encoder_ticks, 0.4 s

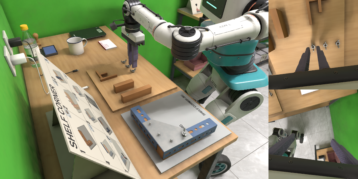R joints 146 71 -113 106 -64 114 -143, 349 -380 296, 0 0 -100, 0 -100 0, 128. L joints 81 14 -79 81 80 -98 89, 491 30 61, 0 0 -100, 39 -92 0, 23. Torso joints 283. Base. Camera 570 831 548, -8 -77 -63, -99 11 0
3713,2853,761,3249,1321,3349,419,128,2970,2202,1153,2971,2959,938,3063,23,283,0,0,2048

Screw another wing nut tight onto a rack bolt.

3710,2856,759,3254,1318,3345,420,128,2952,2206,1129,2970,2947,969,3060,23,286,0,0,2048
